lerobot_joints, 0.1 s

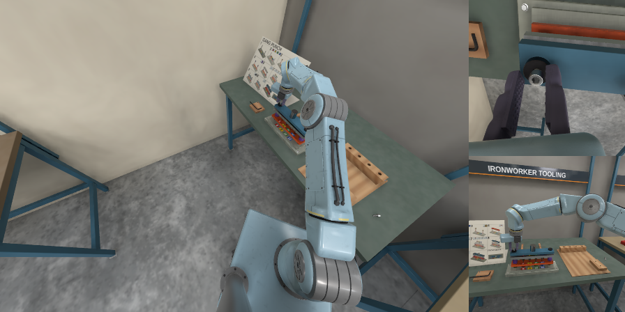R joints -13 64 18 43 -45 80 -151, 756 219 148, 16 -3 -99, -41 -91 -4, 24. Torso joints 582. Camera 5 210 701, 51 20 -84, 36 -93 0
{"j1.pos": -13.1, "j2.pos": 63.8, "j3.pos": 17.5, "j4.pos": 42.6, "j5.pos": -44.8, "j6.pos": 79.9, "j7.pos": -151.5, "grip.pos": 33, "t1.pos": 582.4}

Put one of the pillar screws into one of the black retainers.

{"j1.pos": -12.6, "j2.pos": 67.7, "j3.pos": 18.9, "j4.pos": 33.9, "j5.pos": -44.7, "j6.pos": 90.0, "j7.pos": -163.9, "grip.pos": 27, "t1.pos": 582.5}
